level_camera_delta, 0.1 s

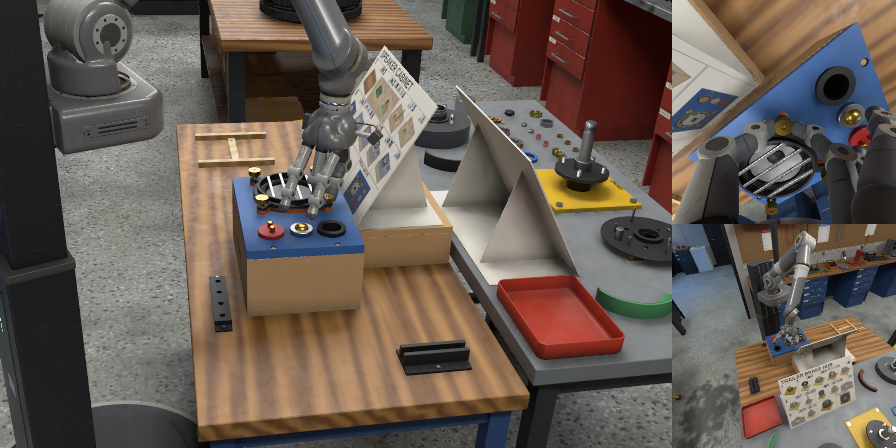R 15 715 1475, -4 100 -7, -49 -9 -87, 17, tips 0 -22 175, 30 110 168, 0 18 178, -30 109 168. Base. Camera 1694, 2 47 88, 100 -5 0

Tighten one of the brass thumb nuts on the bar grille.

R501499499500505500485t500535481i500492505m500449466r500492505 B500500500
